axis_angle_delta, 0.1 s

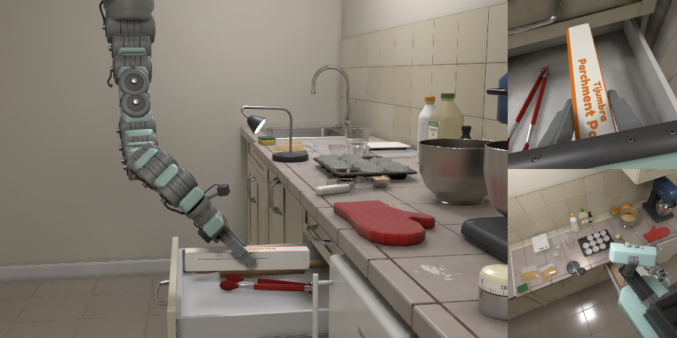R 332 -523 779, 67 -11 -73, -17 -99 0, 47. Base. Camera -51 -1882 1236, 28 95 -16, 96 -28 -1

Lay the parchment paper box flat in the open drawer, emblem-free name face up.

position: 1.5 -0.3 -4.1; rotation: -0.28 -0.96 0.00 0.5; gripper: 4.4
base: 0.0 0.0 0.0
